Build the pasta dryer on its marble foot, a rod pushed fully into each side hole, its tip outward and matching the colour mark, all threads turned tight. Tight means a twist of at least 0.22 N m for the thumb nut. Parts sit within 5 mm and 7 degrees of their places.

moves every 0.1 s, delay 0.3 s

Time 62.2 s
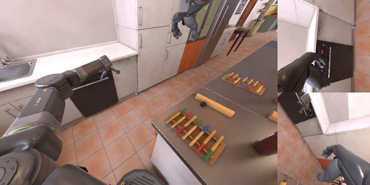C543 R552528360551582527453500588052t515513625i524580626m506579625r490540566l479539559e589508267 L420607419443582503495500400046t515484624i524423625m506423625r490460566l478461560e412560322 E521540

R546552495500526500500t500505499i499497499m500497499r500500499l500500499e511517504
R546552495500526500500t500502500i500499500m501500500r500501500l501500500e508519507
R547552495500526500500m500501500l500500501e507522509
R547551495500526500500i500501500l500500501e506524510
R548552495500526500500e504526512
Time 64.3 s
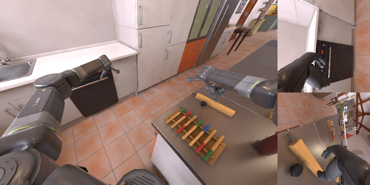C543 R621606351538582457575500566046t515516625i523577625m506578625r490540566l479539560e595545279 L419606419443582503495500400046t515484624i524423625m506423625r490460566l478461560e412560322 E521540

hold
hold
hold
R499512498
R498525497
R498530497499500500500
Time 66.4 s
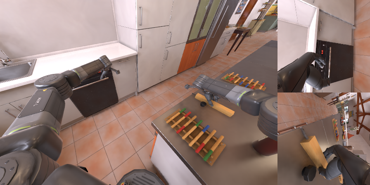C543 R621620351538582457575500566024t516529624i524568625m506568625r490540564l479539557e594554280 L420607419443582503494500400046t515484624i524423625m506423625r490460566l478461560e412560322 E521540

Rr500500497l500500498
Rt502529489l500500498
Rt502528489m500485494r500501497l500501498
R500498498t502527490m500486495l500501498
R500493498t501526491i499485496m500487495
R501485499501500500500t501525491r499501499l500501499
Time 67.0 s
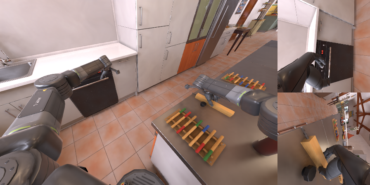C543 R621620351538582457575500566024t516529624i523568625m506568625r491540559l479540553e594554280 L420607419443582503495500400046t515484624i524423625m506423625r490460566l478461560e412560322 E521540

R503471499504501501500i498486496l500501499
R506459498507503502500t502524491i498487496m499488495r499501499
R513447498516507504500t502523492i498488496r500501499
R519440499525511507500r500502499e527469475
R524434499531514509500e528468468
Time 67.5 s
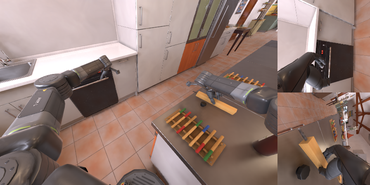C543 R621612351537583459575498566024t515528624i524567625m506568625r490542557l478542551e596551279 L420607419443582503495500400046t515484624i524423625m506423625r490460566l478461560e412560322 E521540

R525434499533514509500t502525492i499487497e527473467
R525433499535515509500e525479467
R525434499535515509500e521483469
R525435498535516509500e517486472
R526437499535516510500e514490475
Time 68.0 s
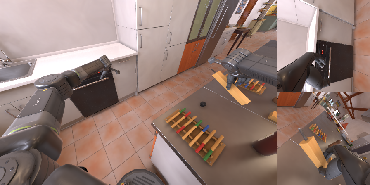C543 R631582353521598497588483544024t515528624i524567625m506567625r490543556l478542551e609536266 L419607419443582503495500400046t515484624i524423625m506423625r490460566l478461560e412560322 E521540

R532446501536515509500t502523492i498488496m500489496e513496479
R539460503536515509500
R549479505534515509500
R553493507531514509500
R545500507524511506500
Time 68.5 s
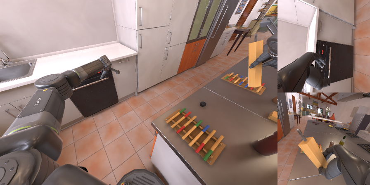C543 R645552356512585551598483506024t514528624i523567625m506567625r490543556l478542551e619530252 L419607419443582503495500400046t515484624i524423625m506423625r490460566l478461560e412560322 E521540

R530500505517507504500
R513499501509503501500
Rt503524492
R499498498
hold
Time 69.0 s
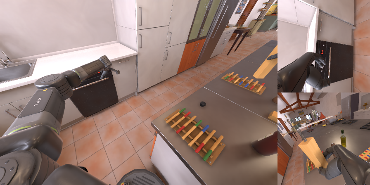C543 R665548361515558580599497483024t514528624i523567625m506568625r490543556l478542551e622537250 L419607419443582503494500400046t515484624i524423625m506423625r490460566l478461560e411560322 E521540

hold
hold
hold
R499499499
hold
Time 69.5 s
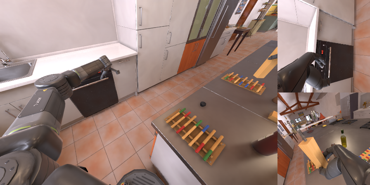C543 R666548361516557580598497483024t514528624i523567625m506568625r490543556l478542551e622537249 L419607419443582503495500400046t515484624i524423625m506423625r490460566l478461560e412560322 E521540

R499499499
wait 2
B500500497
B500500490
B500500478
B500501466
Rt504524492 B500501456
B500501447
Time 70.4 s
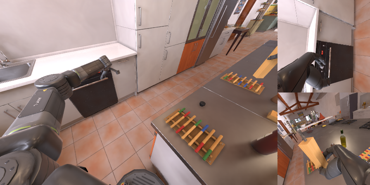C543 R665548361516557580598497483024t514528624i523567625m506568625r490543556l478542551e622537250 L419607419443582503495500400046t515484624i524423625m506423625r490460566l478461560e412560322 E521540

B500500439
B500501431
B500501426
B500501422
B500501422
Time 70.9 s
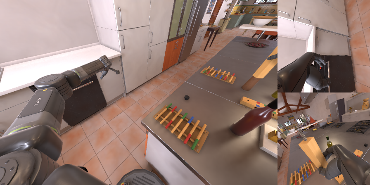C543 R665548361516557580598497483025t515528624i523567625m506567625r490543556l478542551e623537249 L419607419443582503494500400046t515484624i524423625m506423625r490460566l478461560e412560322 E521540

B500501421
B501501423
B501501427
B500500432
B500500440
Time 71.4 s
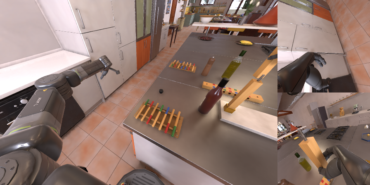C543 R665548361516557580598497483024t515528624i523567625m506567625r490543556l478542551e622537249 L419607419443582503495500400046t515484624i524423625m506423625r490460566l478461560e412560322 E521540

B500501447
B500501456
B500500468
B500500479
B500500490
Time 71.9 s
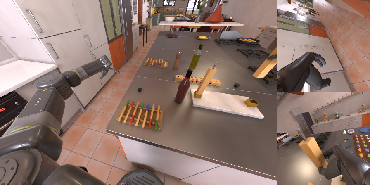C543 R665548361516557580598497483024t515528624i523567625m506567625r490543556l478542551e622537249 L419607419443582503495500400046t515484624i524423625m506423625r490460566l478461560e411560322 E521540

hold
hold
hold
hold
hold
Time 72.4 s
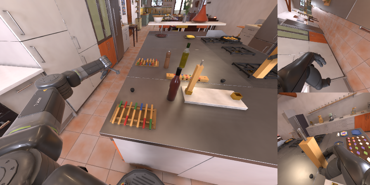C543 R665548361516557580598497483024t515528624i523567625m506567625r490543556l478542551e622537250 L419607419443582503495500400046t515484624i524423625m506423625r490460566l478461560e412560322 E521540

E494501
E474506
E445512
E422517
E418518
E437514
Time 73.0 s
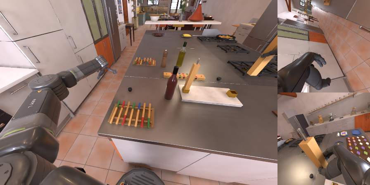C543 R658548370511557581599497488024t515528624i523567625m506567625r490543556l478542551e621537256 L409607415443582500500500400046t515484624i524423625m506423625r490460566l478461560e406560317 E518541

hold
hold
hold
hold
hold
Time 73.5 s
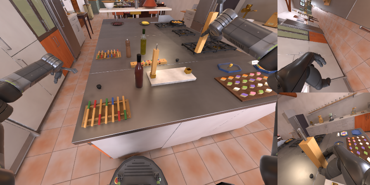C548 R602546415484557580598497522024t515528624i523567625m506567625r490543556l478542551e605536296 L352605375446582481533500406046t515484624i524423625m506423625r490460566l478461560e382558282 E499545

hold
R500500498 L502499499
R500508499 L509499498501499498500
R500521499 L519498498502498496500
R500539500 L535498497504497492500
R501553500e504521502 L550498497506496489500
R500559500e503523501 L559499496507495486500
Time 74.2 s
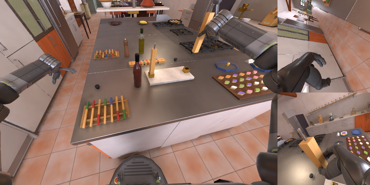C548 R600550416483557580597497523024t515528624i523567625m506567625r490543556l478542551e605537297 L355605374448584481535500406046t515484624i524423625m506423625r490460566l478461560e382558281 E498545

R500553499e501520502 L562499495507494486500
R500538498e500515502 L563499495506494485500
R500521498e499510502 L563499495506495485500
R500508498 L563499496507495485500
L562499496507494486500
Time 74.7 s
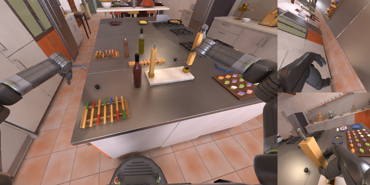C548 R600575417483557580597497523024t515528624i523567625m506567625r490543556l478542551e606546297 L380606373467593487542503409046t515484624i524423625m506423625r490460566l478461560e381559281 E498545

L559500495506494486500e510505510
R500498499 L555500496506495487500e510504510
L541499497504497490500
L526499497503498493500
L511499498
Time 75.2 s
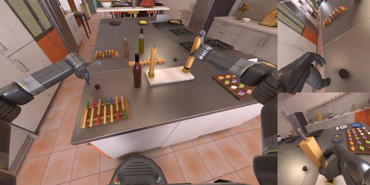C548 R600579417483557580597497523024t515528624i523567625m506567625r490543556l478542551e606549297 L415606371494600498552501415046t515484624i524423625m506423625r490460566l478461560e386562285 E498545

hold
hold
hold
hold
hold
hold
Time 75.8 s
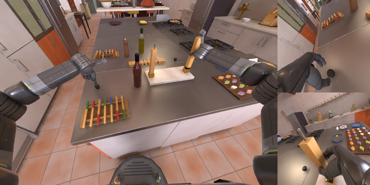C548 R600579417483557580597497523024t515528624i523567625m506567625r490543556l478542551e606549297 L422606371500600500554500416046t515484624i524423625m506423625r490460566l478461560e387563287 E498545

L498499499
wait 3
R500498498500501501500
R500499497501501502500
R499499496502500503500
R499500496502500503500
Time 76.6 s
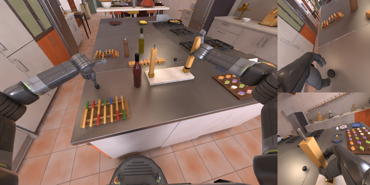C548 R600579417483557580597497522024t515528624i523567625m506567625r490543556l478542551e606549297 L422606371500600500554500416046t515484624i524423625m506423625r490460566l478461560e387563286 E498545

hold
hold
hold
R500499499499500500500
R500501499498499501500
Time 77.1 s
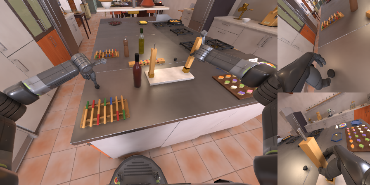C548 R600579416482555582598500522024t515528624i523567625m506567625r490543556l478542551e607549296 L422606371500600500554500416046t515484624i524423625m506423625r490460566l478461560e387563286 E498545

R500502499
R500503499
R500504498
R499505498
R499505498
R499505499
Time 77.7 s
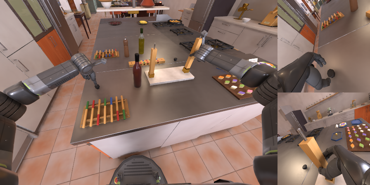C548 R600581416480556580597502523024t515528624i523567625m506567625r490543556l478542551e607550296 L422606371500600500554500416046t515484624i524423625m506423625r490460566l478461560e387563286 E498545

R499504499
R499504499
R500504499
R500504499
R500504498
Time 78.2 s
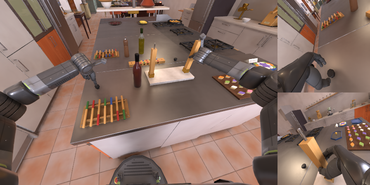C548 R600584416480556580597502523025t515528624i523567625m506567625r490543556l478542551e607551296 L422606371500600500554500416046t515484624i524423625m506423625r490460566l478461560e387563286 E498545

R499504498
R500505498
R499504499
R500504499
R499504499
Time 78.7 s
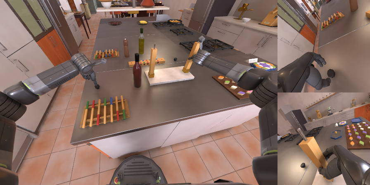C548 R600587416480556580597502523025t515528624i523567625m506567625r490543556l478542551e607553296 L422606371500600500554500416046t515484624i524423625m506423625r490460566l478461560e387563286 E498545

R500505499
R500505499
R500503498
hold
hold
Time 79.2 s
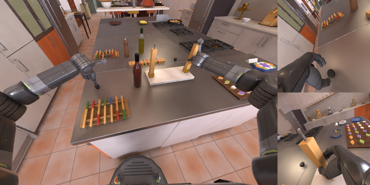C548 R600590416480556580597502523024t515528624i523567625m506567625r490543556l478542551e607554297 L422606371500600500554500416046t515484624i524423625m506423625r490460566l478461560e387563286 E498545

L500501499
L500511499
L500523499
L500527499
L501523499
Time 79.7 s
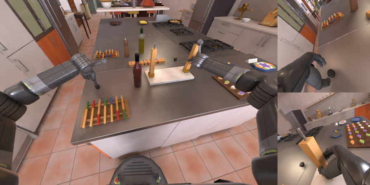C548 R600590416481556581597501523025t515528624i523567625m506567625r490543556l478542551e607555297 L422606371500600500554500416046t515484624i524423625m506423625r490460566l478461560e387563287 E498545

L500513499
L500505499
hold
L500499499
Lt500495500i500505500m500505500
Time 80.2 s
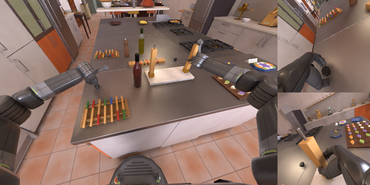C548 R600590416481556581597501523025t516528624i523567625m506567625r490543556l478542551e607555297 L422617371500600500554500416046t515484624i524423625m506423625r490460566l478461560e388568286 E498545

Lt500489500i500511500m500511500
Lt499488500i500512500m500512500
Lt500498500i500501500m500501500
Lt500495499i499501499m500500499r500500499l500500499
Lt501490497i499503498m500502498r500500497l501500497
Lt501489497i499506498m500505498
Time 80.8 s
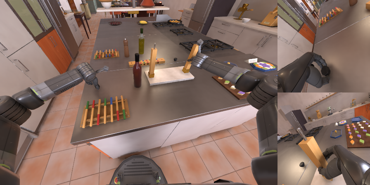C548 R600590416481556581597501523025t516528624i523567625m506567625r490543556l478542551e607555297 L422618371500600500554500416029t515476624i524432625m506432625r490460566l478461560e388568286 E498545

Lt501490498i499507499m500506499r500500497l501499497
Rt501525491 Lt501493499m500505499r500500497l501500498
Lt501494499i499505499m500503499l500500498
Li500504499m500502499r500500497l500500498
Ll500500498
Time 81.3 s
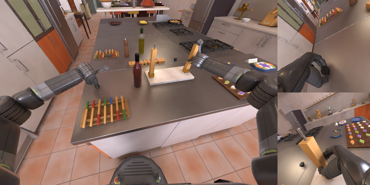C548 R600590416481556581597501523025t516528624i523567625m506567625r490543556l478542551e607555297 L422618371500600500554500416027t515474624i524431625m506432625r490460563l479460556e388568286 E498545

Lr500499497l500499498
R500502499
L501499500
Lt500492498i499505499m500503499r499499499l500499498
hold
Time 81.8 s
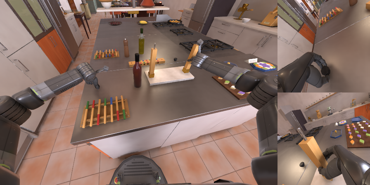C548 R600590416481556581597501523024t515528624i523567625m506567625r490543556l478542551e607555297 L422618371500600500554500416028t515475624i524432625m506433625r490460558l479460553e388568286 E498545

hold
R500499499500500500500 Lr500499499
hold
hold
hold
R500498499
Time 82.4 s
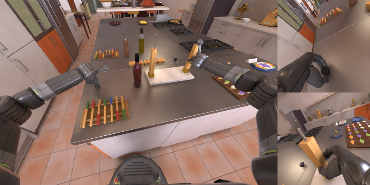C548 R600590416481556581597501523024t515528624i523567625m506567625r490543556l478542551e607555297 L422618371500600500554500416027t515475624i524432625m506433625r490458556l478459551e388568286 E498545

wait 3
Rt502523492 L500498499
R500501498t501512497i500494498m500495498 L500494499
R500503498499500500500t501500500i500501500m500500501 L500487498
Rt500499500m500501500 L501478495
Rt499499500i499501500m500501500 L503471489
Rt499498500i500502500m500502499 L507469475t502492499r500499500
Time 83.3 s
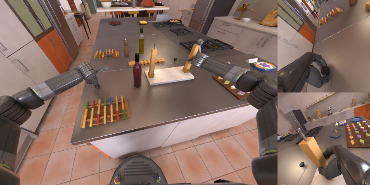C548 R600590416481556581597501523025t515528624i523567625m506568625r490543556l478542551e607555297 L422617371500600500554500416027t515475624i524432625m506433625r490458556l478459551e388568286 E498545

R500498498t499497500i500503500m500503500 L510470461
R500495494t500490500i500509500m500509500r500499502l500500502 L513474449e483488484
R502491489t500496500i500503500m500503500r500498506l500499504 L514476443t501490498i499506499m500504499
R503485481t500493500i500506500m500506500r500498504l501497504 L515477440t501489497
R504479473499500500500t500491500i500509500m500509500r500497504l501498505 L516477440t500488497i499507499
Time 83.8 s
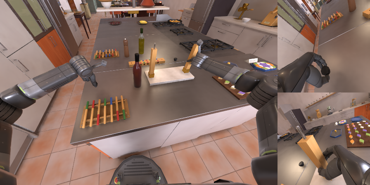C548 R600591416480557580597502523031t515524624i523571625m506571625r490543556l478542551e607555296 L425604362500600501554501416027t516475624i524432625m506433625r490457556l478459551e384564283 E498545

R499472465495499498500t500485500i500515500m500515500r500498504l500500503 L516477442i499508499m500505499
R493467460491497497500t500486500i500513500m500513500l500500503e519479478 L514479446i499508498e495486494
R485462456486496495500e515474481 L510484458e497480496
R480459454483495494500r500501502e509473485 L506490473e499480498
R477458454481495493500l501500501 L503496487
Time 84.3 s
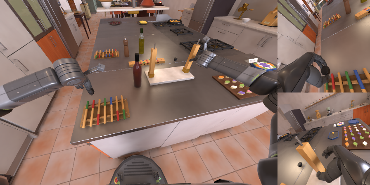C548 R601583405481559579597501523059t514511625i523585625m506585625r490539563l478540557e615551289 L433592334500600501554501416027t516474624i524431626m506433625r490457556l478459551e377559276 E498545

R477458454481495493500 L501498495t501492498i499505499m500503499
R477458453482495494500
R477458452485495495500 L500499499499500500500
R477457451490497496500e499476492
R478459451494498498500
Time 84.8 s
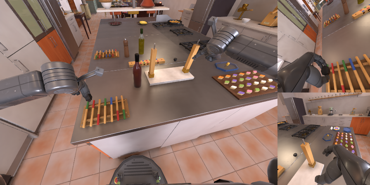C548 R592565383483579558595498530076t514501624i523592625m506592625r490540566l479539559e620539282 L436588322500600501554501416027t515474624i524432625m506433625r490457556l478459551e376553275 E498545

R479460452497499499500 L499499499
R480464456
R485473467e498482492
R490482479e498483492
R495490490e499490495
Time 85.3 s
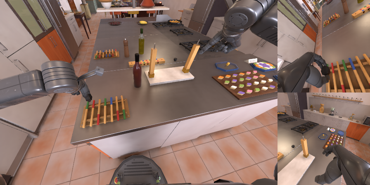C548 R581543356486588545594498535076t514501624i523592625m506592625r490540566l479539559e620528277 L436588322500600500554500416027t516475624i524432625m506433625r490457556l478459551e376553275 E498545

R498496496e499496499
hold
hold
hold
hold
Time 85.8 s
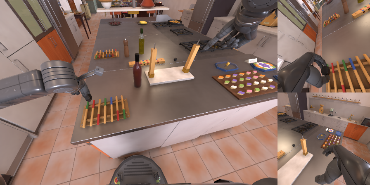C548 R578537348486588544594498535076t514501624i523592625m506592625r490540566l479539559e620523275 L436588322500600500554500416027t516475624i524432625m506433625r490457556l478459551e376553275 E498545

hold
B499498504
B497494511
B495490519
B493485527
B492481535
B490477542
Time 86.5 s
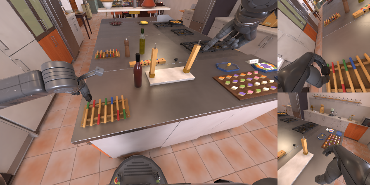C548 R578537348486589544594498535076t514501624i523592625m506592625r490540566l479539559e621523275 L436588322500600500554500416027t516475624i524432625m506433625r490457556l478459551e377553275 E498545

B489473549
B488470555
Lt500492499 B487467561
B485464566
B484461571
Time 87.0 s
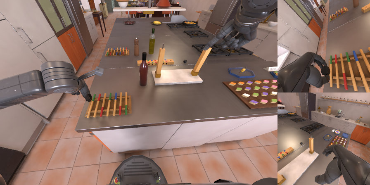C548 R578537348486589544594498535076t514501624i523592625m506592625r490540566l479539559e620523275 L436588322500600500554500416027t516475624i524432625m506433625r490457556l478459551e377553275 E498545

B484460574
B483458578
B483456581
B483454583
B482454584
